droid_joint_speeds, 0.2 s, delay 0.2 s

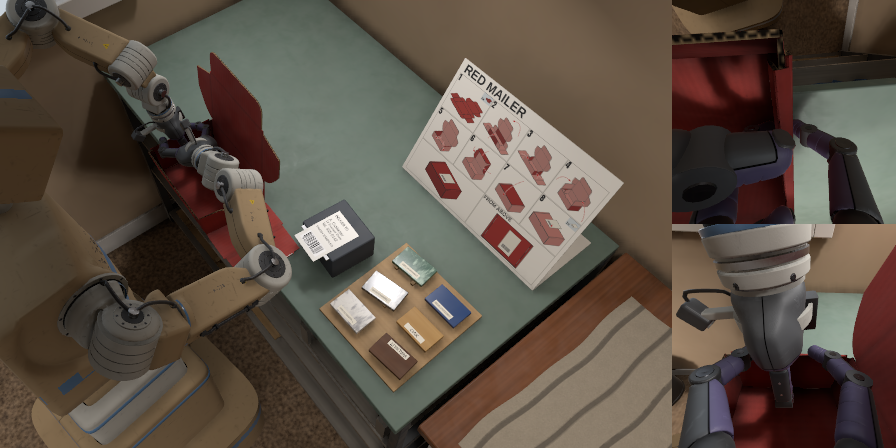R joints 61 5 -69 79 -33 -6 145, 439 176 854, 17 91 -37, 98 -18 0, 56, tips 0 -37 146, 0 36 146. L joints 108 20 -117 97 -63 2 65, 449 183 783, 16 -3 -99, 19 98 0, 15, tips 0 14 146, 0 -17 146. Torso joints 386. Base. Camera -7 -754 1985, 39 37 -84, 69 -73 0

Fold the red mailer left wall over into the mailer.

[-0.07, -0.02, -0.03, -0.10, 0.06, 0.06, -0.10, 0.55, 0.000, 0.000, 0.000, 0.000, 0.000, 0.000, 0.00, 0.00, 0.00, -0.02, 0.00, 0.01, -0.01, 1.00, 0.000, 0.000, 0.000, 0.000, 0.000, 0.000, -0.001, 0.000, 0.000, 0.00]
